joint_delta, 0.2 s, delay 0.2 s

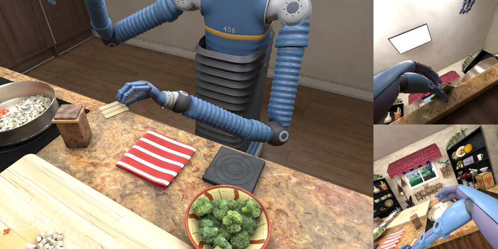R joints 27 58 25 134 -112 61 -95, 582 -400 273, 53 80 -28, 84 -48 24, 116, tips 15 -27 139, 23 111 142, 6 111 142, -11 111 137. L joints 35 12 -46 113 -72 -27 86, 732 -137 7, 90 -43 -7, -6 3 -100, 30, tips 15 -19 144, 23 -64 142, 6 -64 142, -10 -64 137. Torso joints 239. Camera 1269 417 553, -65 -37 -66, -48 88 -2

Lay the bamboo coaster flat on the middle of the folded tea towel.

L500500500500501500499489t500495500i500507500m500507500r500505500
